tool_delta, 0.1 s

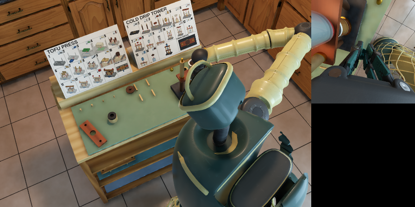R 145 1457 1067, 0 100 0, 51 0 -86, 13. Base. Camera 1627, -5 83 55, 100 6 0

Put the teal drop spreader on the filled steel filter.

R504492450499501497495 B500500500
